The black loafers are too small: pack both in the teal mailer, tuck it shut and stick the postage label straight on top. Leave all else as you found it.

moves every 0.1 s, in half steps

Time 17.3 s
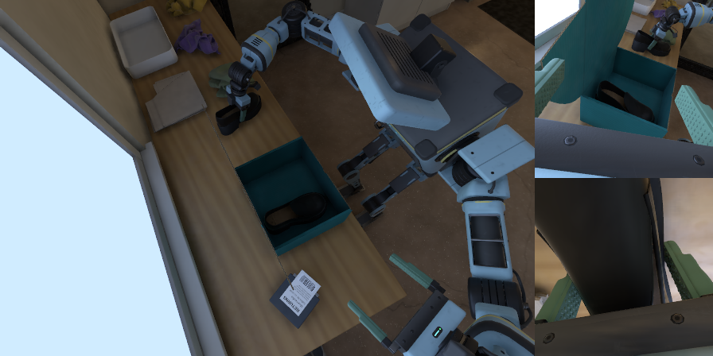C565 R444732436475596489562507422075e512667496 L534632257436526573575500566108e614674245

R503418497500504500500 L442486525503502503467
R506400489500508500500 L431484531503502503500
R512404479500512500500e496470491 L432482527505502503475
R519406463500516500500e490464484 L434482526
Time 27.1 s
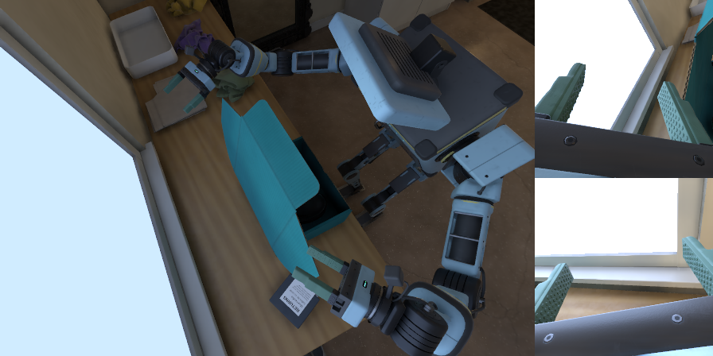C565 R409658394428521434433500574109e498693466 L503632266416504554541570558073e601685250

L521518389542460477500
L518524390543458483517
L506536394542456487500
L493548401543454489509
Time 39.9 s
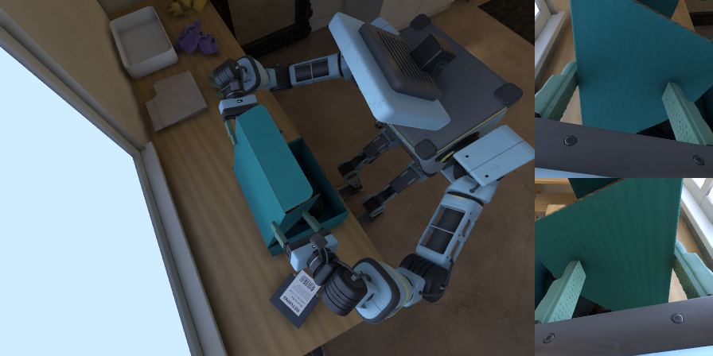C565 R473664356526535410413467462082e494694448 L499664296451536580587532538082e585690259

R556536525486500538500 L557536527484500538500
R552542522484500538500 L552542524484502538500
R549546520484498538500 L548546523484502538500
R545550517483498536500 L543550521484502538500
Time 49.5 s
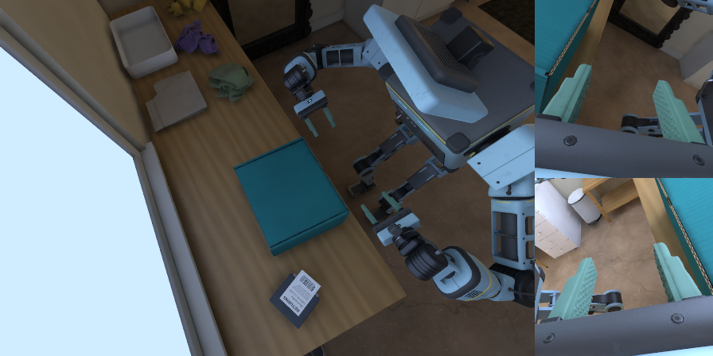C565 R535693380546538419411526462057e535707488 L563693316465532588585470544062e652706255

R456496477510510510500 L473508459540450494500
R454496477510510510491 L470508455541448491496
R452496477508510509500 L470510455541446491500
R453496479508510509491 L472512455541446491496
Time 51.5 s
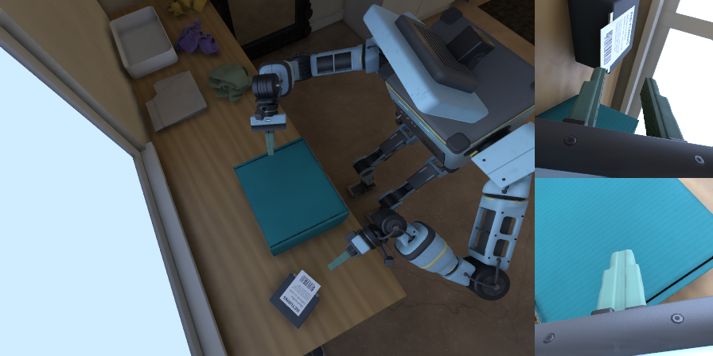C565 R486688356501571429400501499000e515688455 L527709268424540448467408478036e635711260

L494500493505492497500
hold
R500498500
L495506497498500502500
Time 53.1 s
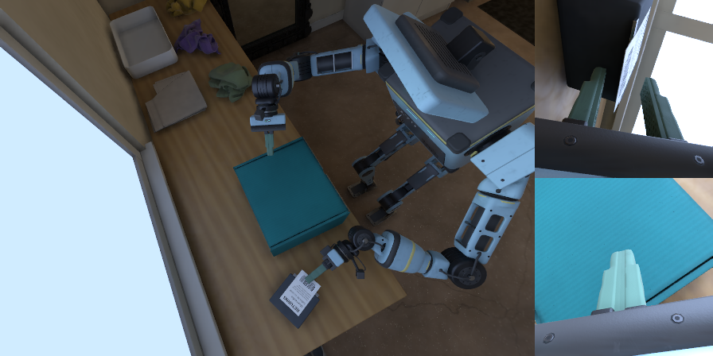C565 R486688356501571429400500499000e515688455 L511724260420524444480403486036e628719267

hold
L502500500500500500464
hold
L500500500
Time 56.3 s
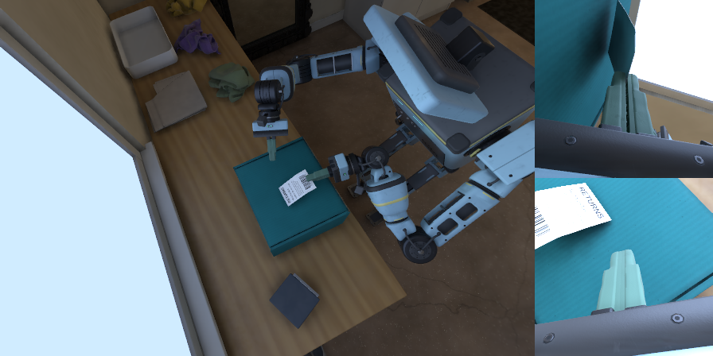C565 R487690352501570429400500499000e514690452 L514695337405524481476403495000e598716285

R508512482 L498542519
R508512482 L502536510
R508510482 L505530505e513510495
L504520501
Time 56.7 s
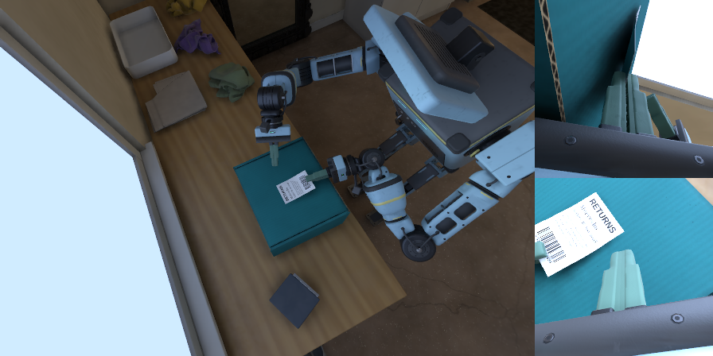C565 R489693348501570429400500499000e515691450 L514702339405524481476403495000e600720287

R502502498
hold
hold
R511510467
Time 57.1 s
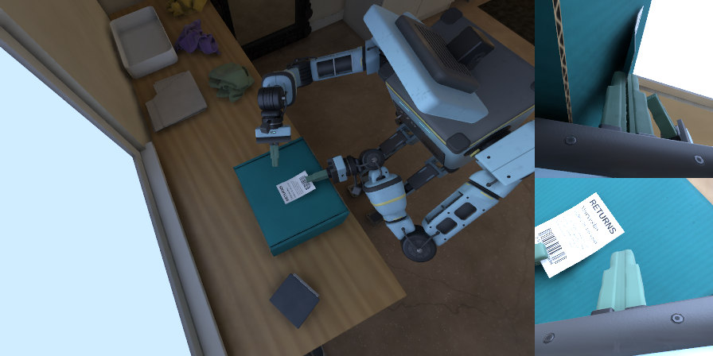C565 R489693348500570429400500500000e515691450 L514702339405524481476403495000e600720287

R523520434
R527526423
R523526434
R517528454
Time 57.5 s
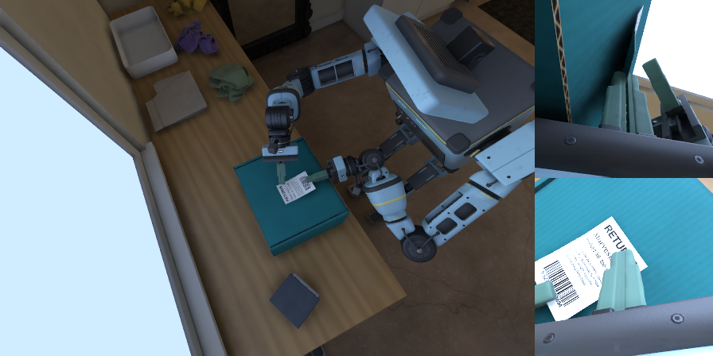C565 R495699333501571429400500499000e515693439 L514702339405524481476403495000e600720287

R510528471
R507528484
R504528491
R502518498
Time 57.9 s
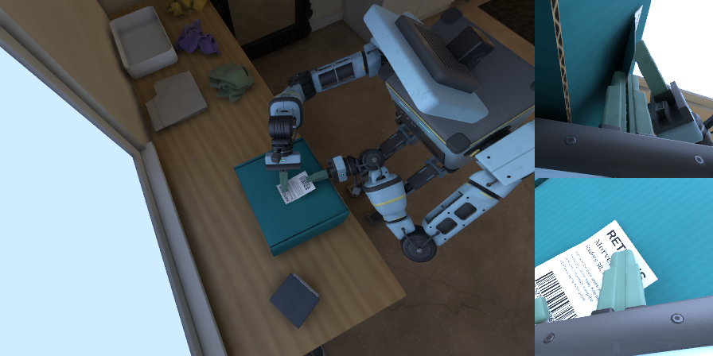C565 R496704329501570429400500499000e516695436 L514702339405524481476403495000e600720287

hold
hold
hold
L500500500500500500510
L500498500500500500508
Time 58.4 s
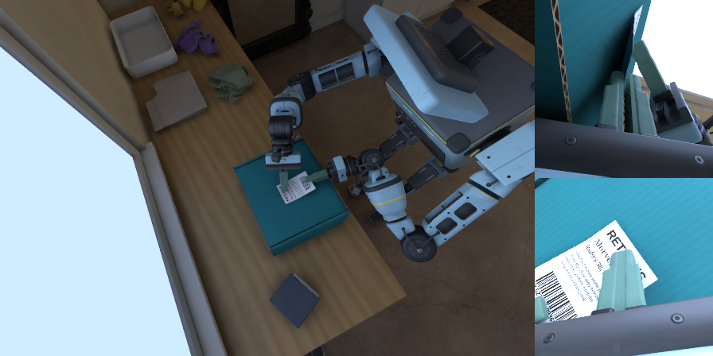C565 R496704329500570428400500499000e516696436 L514702339405524481476403495010e600720287

L500496500500500500508
L500494500
L502494502
L516496507
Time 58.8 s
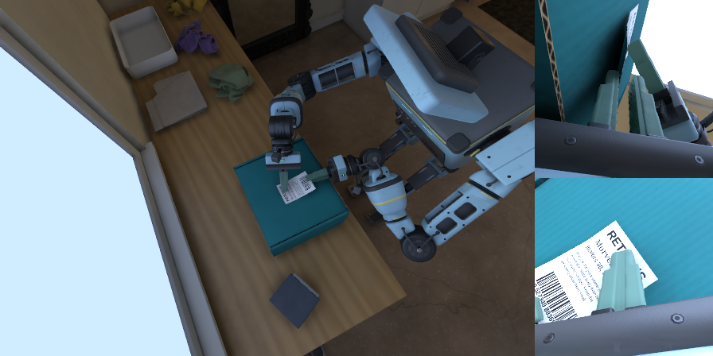C565 R496704329500570428400500499000e516696437 L515701339405524481476403495012e600719287

R500506500 L529496512
R507496503 L535492513
R514484507 L539486510500500498510
R523480512 L542478505
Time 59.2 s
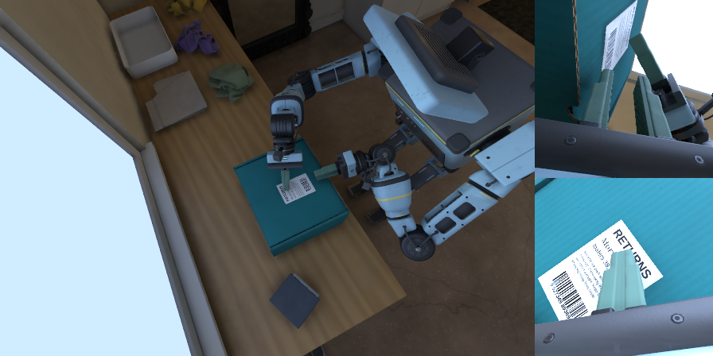C565 R498703330501570429400500499000e516695437 L522699341405524481476403495022e600720288

R530488514 L544468503501500496508
R529502512 L543462501
R523512512 L541464500501500496500
R516520507 L526478499
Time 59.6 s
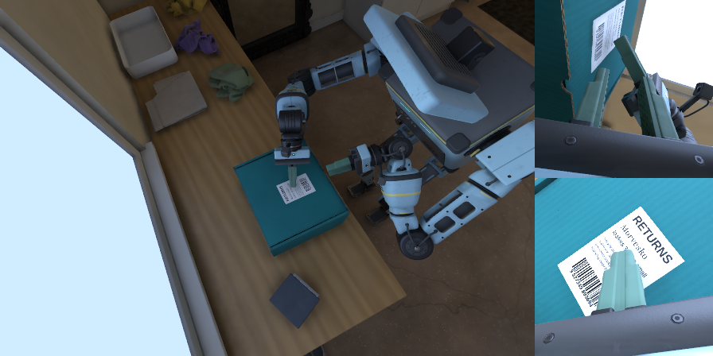C565 R504703333500570429400500499000e516696440 L532691342406528482473404495030e598719288

R509520504
R504514501
R502508500502500500500
hold
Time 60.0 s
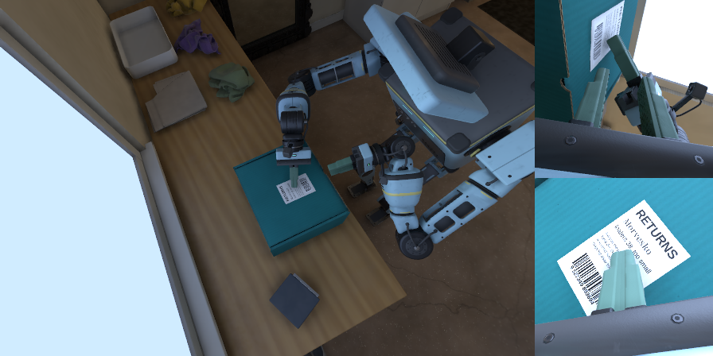C565 R505704333500570429400500499000e516698441 L532691342406528481473404495030e597718289

R502508500502500500500
hold
hold
hold
R502506502
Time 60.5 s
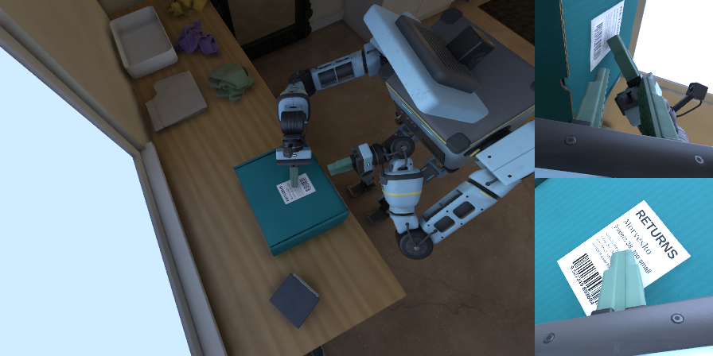C565 R505704333500570429400499500000e516698441 L532691342406528481473404495030e597718289

R507496503
R513484505
R522480510
R530488514
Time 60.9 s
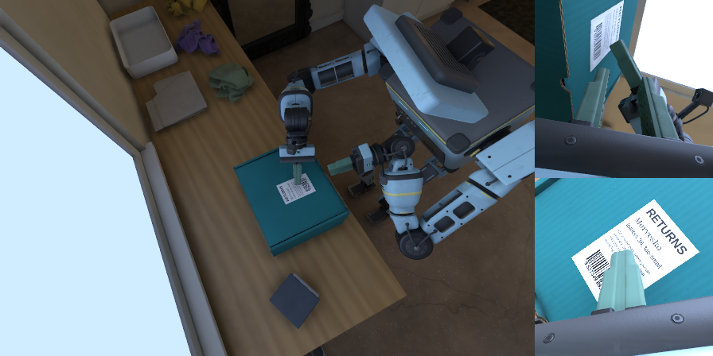C565 R509701335500571429400500499000e516697442 L532691342406528481473404495030e597718289

R530502514
R525512511
R518518506
R509520504
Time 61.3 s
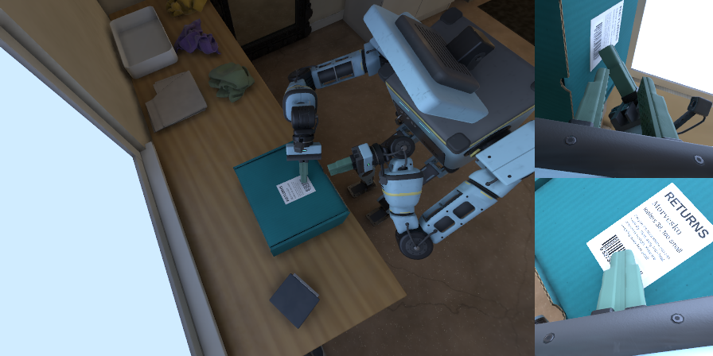C565 R513704337500571429400500499000e517699445 L532691342406528481473404495030e597718289

R502514502
hold
hold
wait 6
R500482508 L500488500500500500508
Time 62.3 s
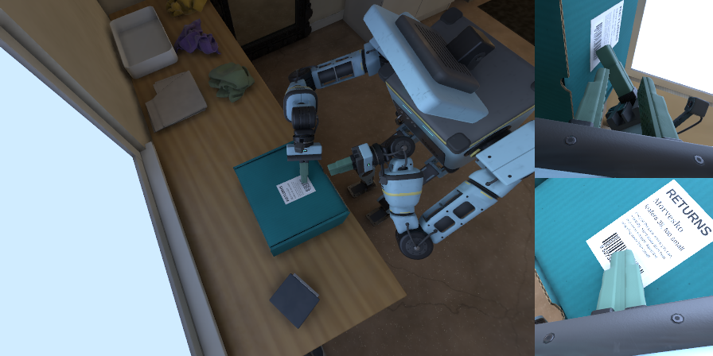C565 R514704338500570429400500499000e517699445 L532691342406528481473404495031e597718289

R498458519502500500510 L500476500500500500515
R497440533 L500470500e480478502
R495438544500500500526 L500470500500500500508
R494442559 L500470500
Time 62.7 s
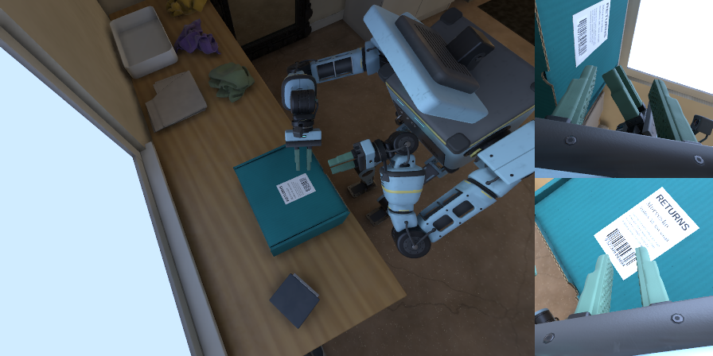C565 R512692346500571429400500500026e515694449 L532684342406528482473404495053e594715289

R492442569500500500519 L500472500500500500507
R491442575 L500472500
R494442577500500498520 L500474500
R492442577 L500484500
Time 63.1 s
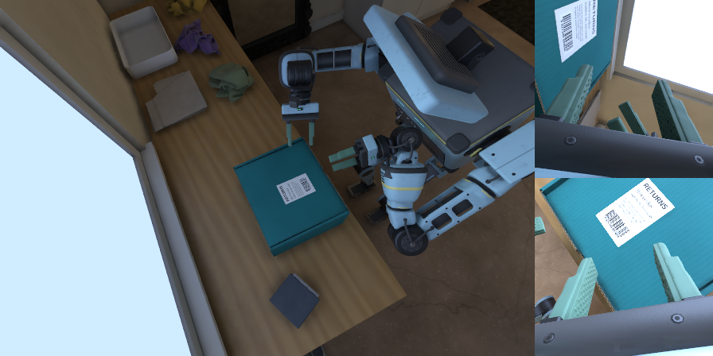C565 R511681360500571429400500500057e515688461 L532679342406528481473404495060e590711291

R493446571
R497468544
R499490515
hold
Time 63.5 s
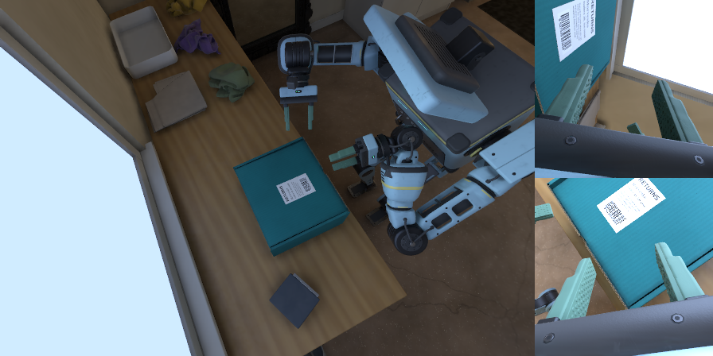C565 R510673370500571429400500500060e516684467 L532678342406528482473404495060e590711291

hold
hold
hold
hold
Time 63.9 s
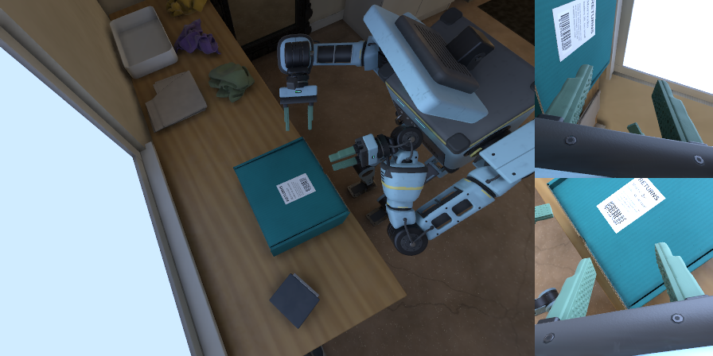C565 R510673370500571429400500500060e516684467 L532678342406528481473404495060e590711291

hold
hold
hold
hold
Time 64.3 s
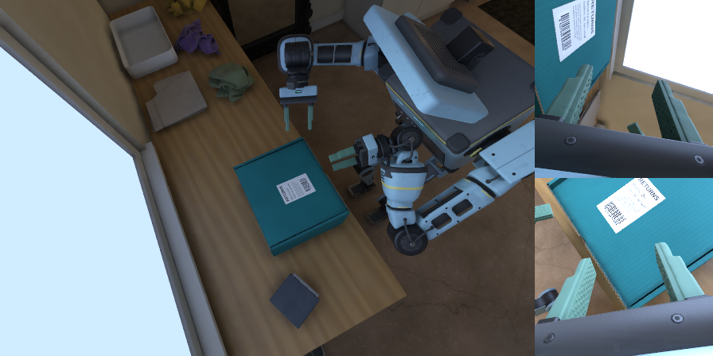C565 R510673370500571429400500500060e516684467 L532678342406528481473404495060e590711291

done
